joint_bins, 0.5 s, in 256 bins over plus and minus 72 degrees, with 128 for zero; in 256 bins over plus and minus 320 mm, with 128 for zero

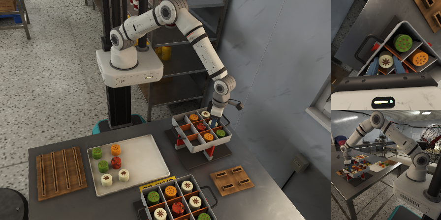R joints -27 48 83 0 50 -22, 621 284 117, 0 1 -100, 75 -66 -1, 39. Torso joints 539. Base. Camera 1299 -291 933, -67 32 -67, 36 93 8

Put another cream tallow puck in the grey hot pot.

128 128 128 128 128 128 126 128 128 128 128
